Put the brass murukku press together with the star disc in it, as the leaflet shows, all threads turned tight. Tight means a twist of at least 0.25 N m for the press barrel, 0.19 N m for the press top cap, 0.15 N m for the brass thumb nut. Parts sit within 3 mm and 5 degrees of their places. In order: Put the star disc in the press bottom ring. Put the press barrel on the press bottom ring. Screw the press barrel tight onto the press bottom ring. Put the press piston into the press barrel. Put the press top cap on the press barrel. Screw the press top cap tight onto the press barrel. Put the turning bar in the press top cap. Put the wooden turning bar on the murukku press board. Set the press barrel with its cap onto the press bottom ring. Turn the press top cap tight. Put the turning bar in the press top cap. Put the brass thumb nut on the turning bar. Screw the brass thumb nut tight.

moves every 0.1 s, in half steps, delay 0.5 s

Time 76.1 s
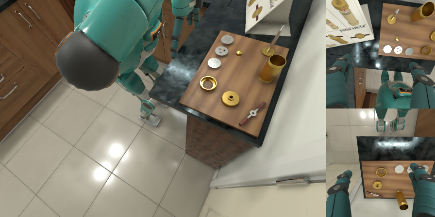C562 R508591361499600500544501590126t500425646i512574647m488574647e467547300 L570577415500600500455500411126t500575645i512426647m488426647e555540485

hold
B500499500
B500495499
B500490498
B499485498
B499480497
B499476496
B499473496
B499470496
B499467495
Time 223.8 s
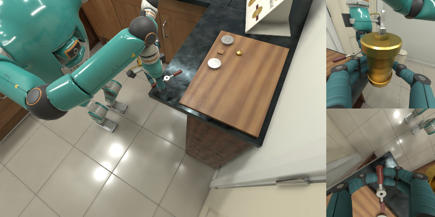C562 R482628343500600500449500586008t500486628i512511630m488511630e420584304 L470617372487526404401501514048t500532645i512467646m488467646e463596501

hold
B502500500
hold
B501500500
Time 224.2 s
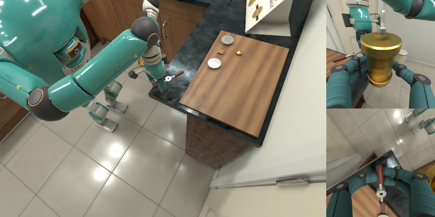C562 R484628342500600500449500586008t500486628i512511630m488511630e421584303 L471617372487526404401501514048t500532645i512467646m488467646e464596501

hold
hold
B501500501
B502500501
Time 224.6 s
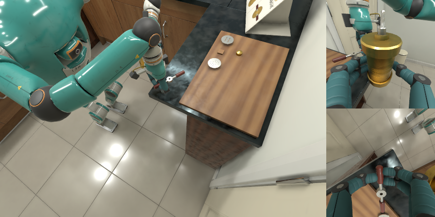C562 R484628342500600500449500586008t500486628i512511630m488511630e422584303 L472617371487526404401501514048t500532645i512467646m488467646e465596501

hold
hold
hold
B501500500
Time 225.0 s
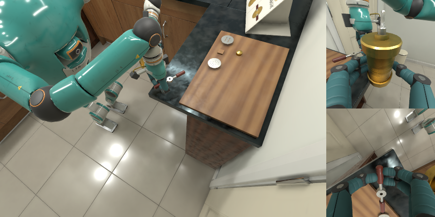C562 R485628342500600500449500586008t500486628i512511630m488511630e422584303 L472617371487526404401501514048t500532645i512467646m488467646e465596501

hold
B502500500
B502499500
B503499500
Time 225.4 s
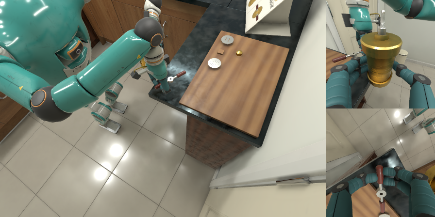C562 R485628342500600500449500586008t500486628i512511630m488511630e422584303 L473617371487526404401501513048t500532645i512467646m488467646e465596501

B503500500
B503500500
B503500500
B503500501
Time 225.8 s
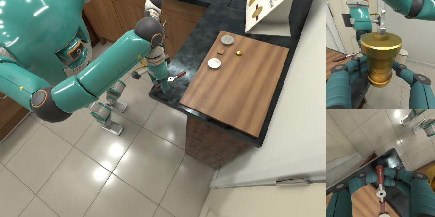C562 R486628342500600500449500586008t500486628i512511630m488511630e423584302 L473617371487526404401501513048t500532645i512467646m488467646e466596500

B504500501
B504500500
B504500500
Rm500490493 B505500500
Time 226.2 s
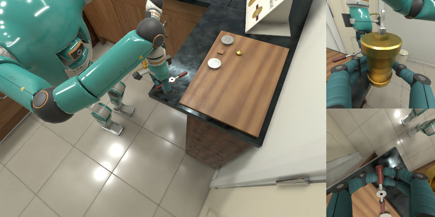C562 R487628341500600500449500586008t500486628i512511630m488511630e424584302 L475617370487526404401501513048t500532645i512467646m488467646e467596500

B505500501
B505500501
B505499501
B505499500
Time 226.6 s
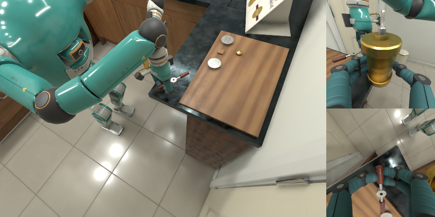C562 R489628340500600500449500586008t500486628i512511630m488511630e426584301 L476618370487526404401500513048t500532645i512467646m488467646e468596499

B505500500
B505500500
B506500501
B506500501
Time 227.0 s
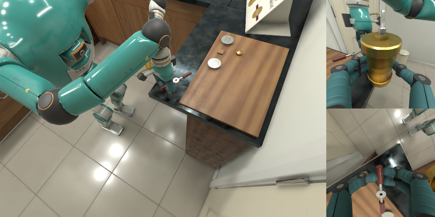C562 R491628340500600500448500586008t500486629i512511630m488511630e428584300 L478617369488526404401501513048t500532645i512467646m488467646e470596498

B505500500
B505499500
B506499501
B506500501
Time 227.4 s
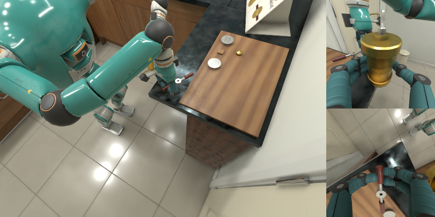C562 R493628339500600500448500586008t500486629i512511630m488511629e430584299 L480617368488526404401501513048t500532645i512467646m488467646e472596498

B505500500
B505500500
B505500501
B505500501
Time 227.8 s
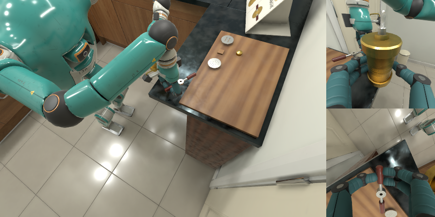C562 R495628338500600500448500586008t500486629i512511630m488511629e433584298 L482617367488526404401501513048t500532645i512467646m488467646e474596497

B504500500
B504500500
B504500500
B504499501
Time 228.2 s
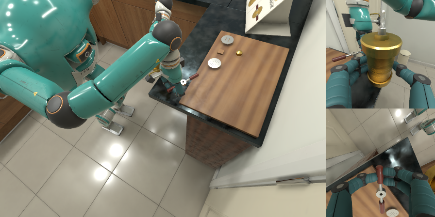C562 R497628337500600500448500585008t500486629i512511630m488511629e435584298 L485617367488526404401501513048t500532645i512467646m488467646e476596496

B504499501
B504500500
B503500500
B502500500
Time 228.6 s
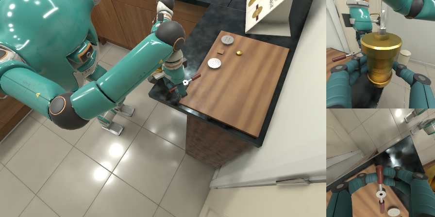C562 R499628337500600500448500585008t500486629i512511630m488511629e437584297 L486617366488526404401501513048t500532645i512467646m488467646e477596495

B502500500
B502500500
B502500500
hold
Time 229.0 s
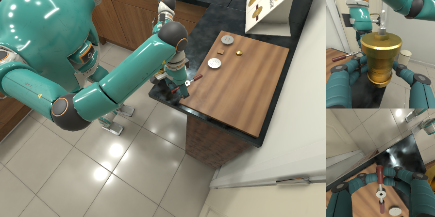C562 R501628336500600500448500585008t500486629i512511630m488511629e438584296 L488618365488526404401500513048t500532645i512467646m488467646e479596495

B501500500
hold
hold
B501500501
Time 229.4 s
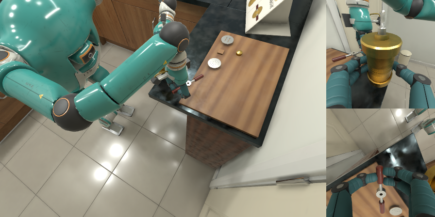C562 R501628336500600500448500585008t500486629i512511630m488511629e439584296 L489618365488526404401501512048t500532645i512467646m488467646e479596494

hold
B501500500
hold
B501500500
hold
B502500500
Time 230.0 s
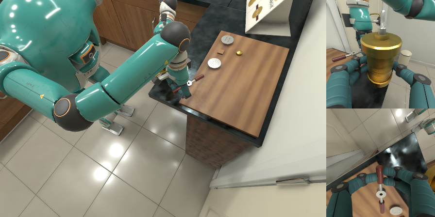C562 R502628336500600500448500585008t500486629i512511630m488511629e440584296 L489617365488526404401501512048t500532645i512467646m488467646e480596494

hold
B502500500
B503500500
B503500500
B503500501
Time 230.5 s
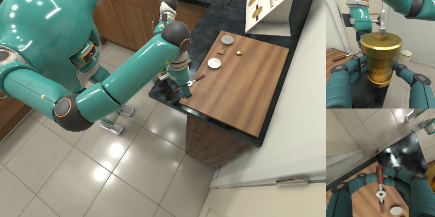C562 R502628336500600500448500585008t500486629i512511630m488511629e440584296 L489617365488526404401501512048t500532645i512467646m488467646e480596494

B504499501
B504499500
B504500500
B504500500
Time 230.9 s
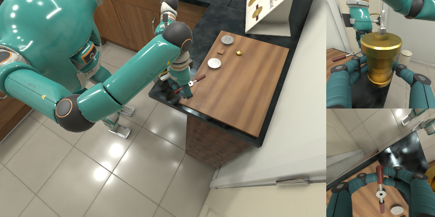C562 R503628335500600500448500585008t500486629i512511630m488511629e441584295 L490617364488526404401501512048t500532645i512467646m488467646e481596494

B504500501
B505500501
B505500500
B505500500
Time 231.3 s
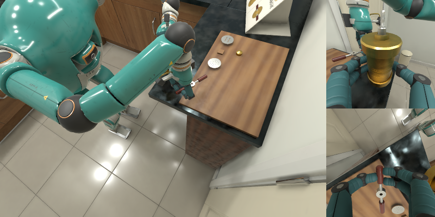C562 R505628334500600500448500585008t500486629i512511630m488511629e443584295 L492617364488526404401501512048t500532645i512467646m488467646e483596493

B505500501
Rm500491495 B505500501
B505499500
B506499500
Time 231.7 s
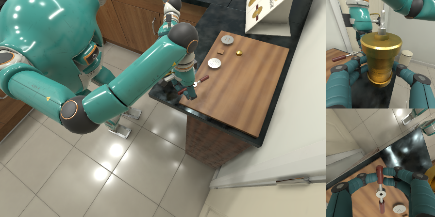C562 R507628334500600500447500585008t500486629i512511630m488511629e445584294 L494617363489526404401501512048t500532645i512467646m488467646e484596492

B506500501
B506500501
B505500500
B505500500
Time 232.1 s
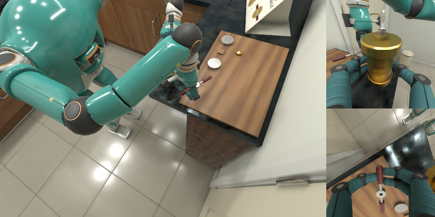C562 R509628333500600500447500585008t500486629i512511630m488511630e447584293 L496617363489526404401501512048t500532645i512467646m488467646e486596491

B505500501
B505499501
B505499500
Lt500471490i500526492 B505500500
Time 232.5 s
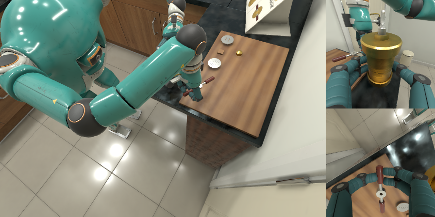C562 R511628333500600500447500585008t500486629i512511630m488511630e449584292 L498618362489526404401501512048t500532645i512467646m488467646e488596491

B505500500
B505500501
B505500501
B504500500
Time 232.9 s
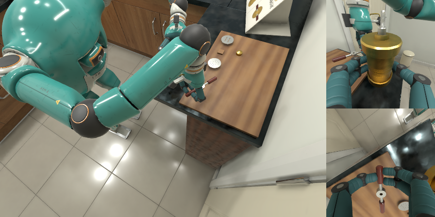C562 R513628332500600500447500585008t500486629i512511630m488511630e451584291 L500618361489526404401500512048t500532645i512467646m488467646e490596490

B504500500
B504500500
B503500501
B503500501
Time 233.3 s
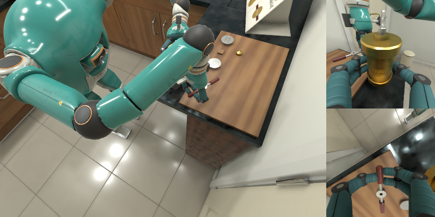C562 R515628331500600500447500585008t500486629i512511630m488511630e454584291 L502617360489526404401501511048t500532645i512467646m488467646e492596489

B503500500
B503499500
hold
B502500500
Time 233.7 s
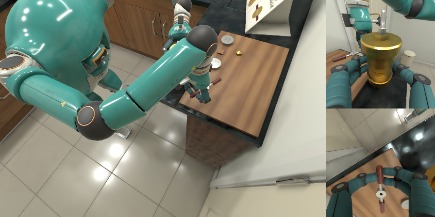C562 R517628330500600500447500585008t500486629i512511630m488511630e455584290 L504617359489526404401501511048t500532645i512467646m488467646e493596489

hold
hold
B501500500
hold
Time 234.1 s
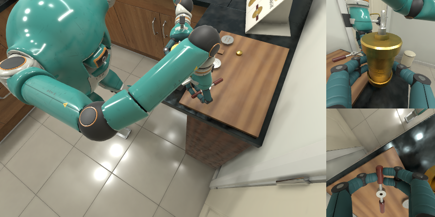C562 R518628330500600500447500585008t500486629i512511630m488511630e456584289 L505618359489526404401500511048t500532645i512467646m488467646e494596488

hold
B502500501
hold
hold
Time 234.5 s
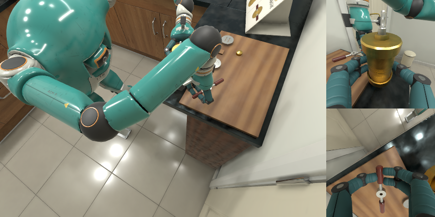C562 R519628330500600500447500585008t500486629i512511630m488511630e457584289 L505618359489526404401500511048t500532645i512467646m488467646e495596488

B501500500
hold
B501500500
B502500500
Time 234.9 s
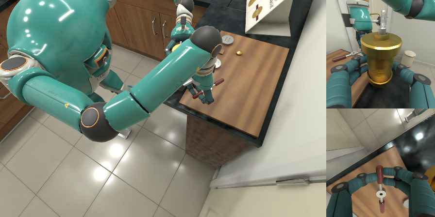C562 R519628330500600500447500585008t500486629i512511630m488511630e457584289 L506617359489526404401501511048t500532645i512467646m488467646e495596488

hold
B502500500
B503500500
B503499500
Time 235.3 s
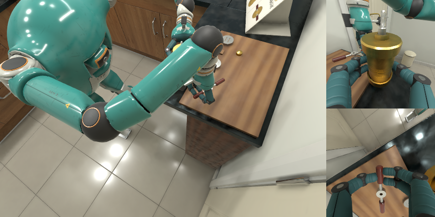C562 R519628330500600500447500585008t500486629i512511630m488511630e458584289 L506617359489526404401501511048t500532645i512467646m488467646e495596488

B503499500
B503500500
B504500501
B504500501
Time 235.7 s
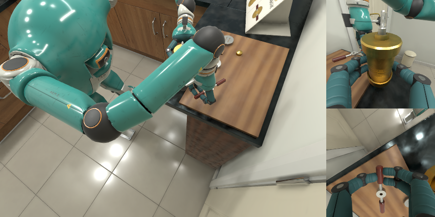C562 R520628329500600500447500585008t500486629i512511630m488511630e459584289 L507617358489526404401501511048t500532645i512467646m488467646e496596487

B504500500
B505500500
B505500500
B505500501
